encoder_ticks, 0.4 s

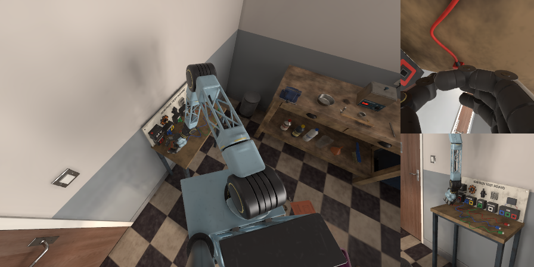R joints -7 78 7 99 -100 -33 -111, 570 300 36, -14 62 -77, -79 -54 -29, 27, tips 0 -54 176, 30 -25 126, 0 -4 167, -30 -2 168. Torso joints 853. Base. Head -13 58. Camera 8 189 1140, 51 -12 -85, -22 -98 0
1974,2937,2130,3179,915,1670,782,27,0,-54,176,30,-25,126,0,-4,167,-30,-2,168,853,0,0,2048,1904,2713

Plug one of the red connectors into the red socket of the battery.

1972,2967,2128,3152,916,1670,775,27,0,-55,175,30,-25,126,0,-4,167,-30,-2,169,853,0,0,2048,1903,2713
